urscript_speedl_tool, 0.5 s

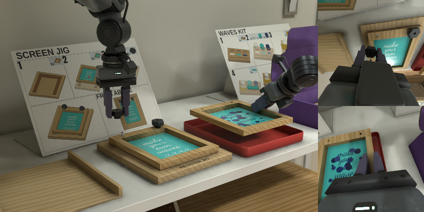R 300 372 1293, -42 64 64, 83 -1 55, 19. L -112 333 1117, 0 100 0, 94 0 33, 34. Base. Camera 450, 0 27 96, 100 1 0

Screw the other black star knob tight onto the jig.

speedl(in_tool([0.000, 0.000, 0.000, 0.00, 0.00, 0.00]), a=5) # right
rq_move(254) # right
speedl(in_tool([0.046, 0.036, 0.013, -0.01, 0.01, -0.89]), a=5) # left
rq_move(190) # left
set_base([0.000, 0.000, 0.000])
